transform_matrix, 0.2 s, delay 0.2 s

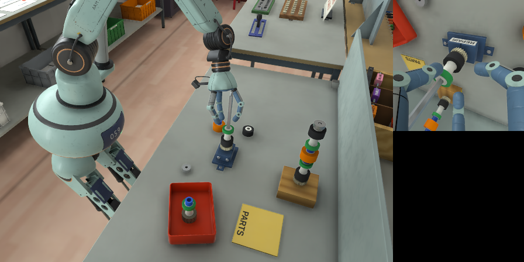R 454 55 134, 25 -40 -88, 51 83 -23, 51, tips 0 -33 147, 29 17 147, -29 17 147. Base. Camera 621 -718 745, -25 72 -65, 94 33 1
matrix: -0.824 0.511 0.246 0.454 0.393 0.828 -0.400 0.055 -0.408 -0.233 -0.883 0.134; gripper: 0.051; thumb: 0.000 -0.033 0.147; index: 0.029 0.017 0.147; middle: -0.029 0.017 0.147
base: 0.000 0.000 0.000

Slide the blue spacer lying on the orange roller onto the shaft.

matrix: -0.868 0.483 0.112 0.431 0.461 0.869 -0.177 0.106 -0.183 -0.102 -0.978 0.132; gripper: 0.037; thumb: 0.000 -0.026 0.147; index: 0.024 0.014 0.146; middle: -0.024 0.014 0.146
